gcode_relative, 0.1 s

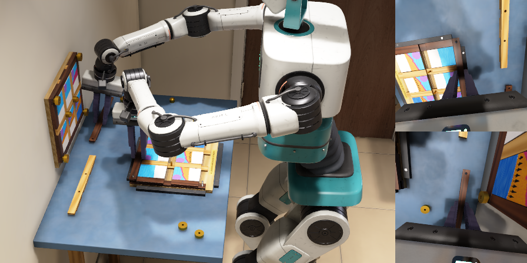R 643 -160 21, 16 -1 -99, 99 -2 16, 19. L 483 22 41, 0 0 -100, 100 0 0, 19. Base. Camera 174 1424 1207, 8 -79 -60, -99 -11 1

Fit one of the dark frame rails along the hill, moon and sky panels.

T1 G91 G1 X0.0 Y0.0 Z0.0 A0.0 B0.0 C0.0 S8.8
T2 G91 G1 X0.0 Y-0.1 Z-1.2 A0.0 B0.0 C0.0 S8.6
